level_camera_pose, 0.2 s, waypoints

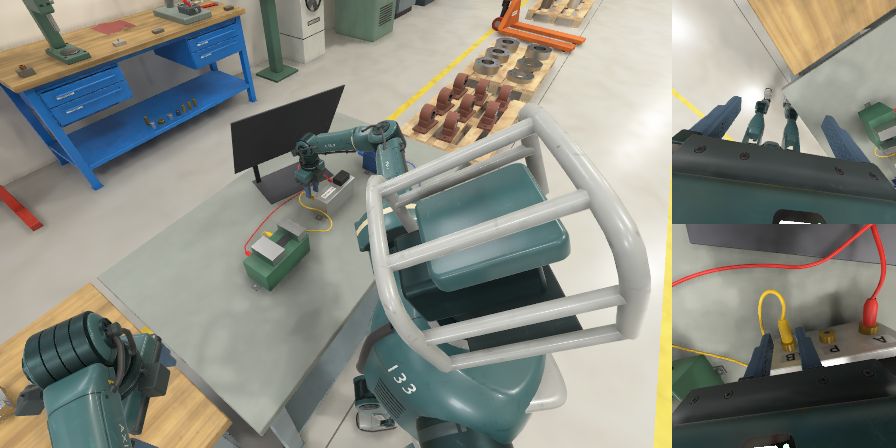R -95 825 902, 0 100 1, 59 -1 81, 31. L -270 540 126, 0 100 0, -12 0 99, 110. Base. Camera 1777, 0 74 67, 100 1 0
R476706475500600501559499581031 L433635282500600500488500599110 B500500500

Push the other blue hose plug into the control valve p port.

R482694474501600500572499570031
